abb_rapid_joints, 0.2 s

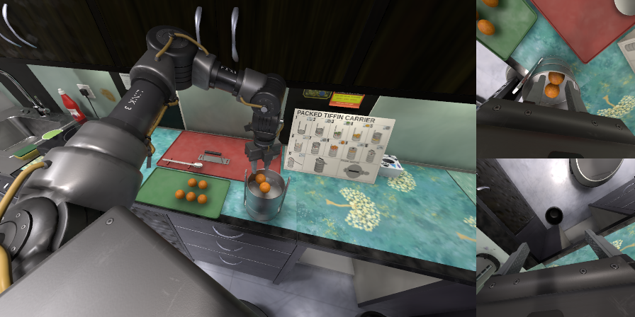R joints -5 132 -6 119 -57 31 128, 355 -525 327, 0 0 -100, 0 100 0, 110. L joints 110 26 -117 103 -69 13 37, 527 209 190, 0 0 -100, 79 -62 0, 39. Torso joints 798. Base. Head 33 44. Camera 119 43 658, 61 39 -69, 54 -84 0
T_ROB_R: MoveAbsJ [-4.5,132.5,-5.8,119.3,-57.4,30.8,128.0], vmax, fine, tool0;
T_ROB_R: g_MoveTo 110.0;
T_ROB_L: MoveAbsJ [109.5,26.0,-116.8,102.8,-68.7,13.1,36.9], vmax, fine, tool0;
T_ROB_L: g_MoveTo 38.9;
Set_torso [798.5];
Set_base [0.0,0.0,0.0];
Set_head [32.7,44.0];

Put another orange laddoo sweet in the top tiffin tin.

T_ROB_R: MoveAbsJ [-4.4,132.6,-5.7,119.5,-57.4,30.9,128.2], vmax, fine, tool0;
T_ROB_L: MoveAbsJ [112.6,30.9,-120.4,105.5,-67.4,13.7,21.7], vmax, fine, tool0;
